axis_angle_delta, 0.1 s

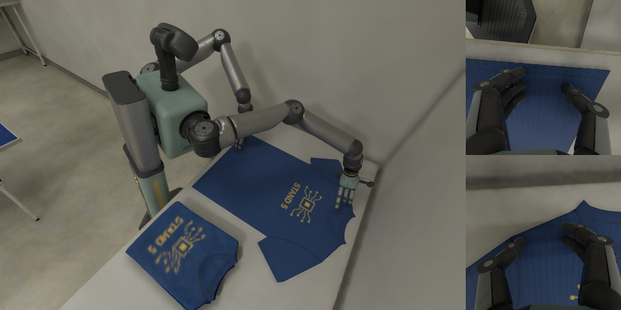R 630 -612 22, 11 -29 -95, -92 -39 1, 60, tips 0 -39 145, 23 38 147, 0 38 147, -23 103 129. L 401 -57 21, 1 0 -100, 93 37 1, 59, tips 0 39 145, 23 -38 146, 0 -38 146, -23 -38 146. Base. Camera -225 -767 942, 43 53 -74, 82 -56 7

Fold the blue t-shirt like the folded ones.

right position: 0.0 0.0 -0.1; gripper: 6.0; thumb: 0.0 0.0 0.0; index: 0.0 0.0 0.0; middle: 0.0 0.0 0.0; ring: 0.0 0.1 -0.1
left position: 0.0 -0.1 -0.1; gripper: 6.0; thumb: 0.0 0.1 0.0; index: 0.0 -0.1 0.0; middle: 0.0 -0.1 0.0; ring: 0.0 -0.1 0.0
base: 0.0 0.0 0.0
